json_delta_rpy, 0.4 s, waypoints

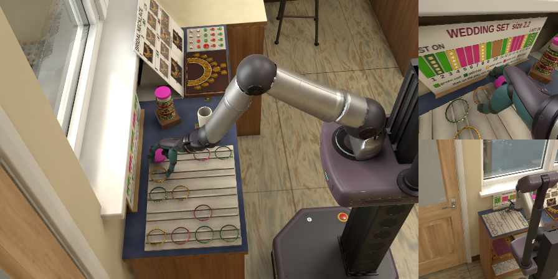R 671 -84 60, 46 34 -82, 68 -73 8, 68, tips 15 5 125, 23 89 125, 7 88 125, -10 40 66, -22 39 60. Base. Camera 451 798 1297, 3 -62 -78, -100 3 -6

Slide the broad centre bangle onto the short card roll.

{"arm": {"position": {"x": 9.0, "y": 8.2, "z": -20.0}, "grip": 0.72, "thumb": {"thumb_x": 0.0, "thumb_y": -0.3, "thumb_z": 0.0}, "index": {"index_x": 0.0, "index_y": -0.2, "index_z": 0.0}, "middle": {"middle_x": 0.0, "middle_y": 0.1, "middle_z": 0.0}, "ring": {"ring_x": 0.0, "ring_y": 0.0, "ring_z": 0.1}, "little": {"little_x": 0.2, "little_y": 0.0, "little_z": 0.1}}}
